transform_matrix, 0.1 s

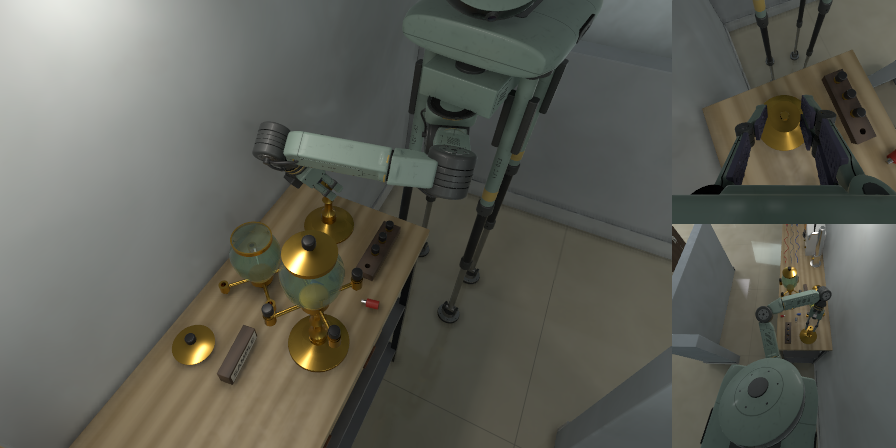R 561 -158 157, -53 14 -83, 24 97 0, 43. Base. Camera 1170 336 922, -52 -40 -76, -60 80 -1
matrix: -0.810 0.243 -0.534 0.561 0.202 0.970 0.135 -0.158 0.551 0.001 -0.834 0.157; gripper: 0.043
base: 0.000 0.000 0.000

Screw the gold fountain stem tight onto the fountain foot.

matrix: -0.833 -0.138 -0.536 0.561 -0.116 0.990 -0.075 -0.158 0.541 0.000 -0.841 0.158; gripper: 0.046
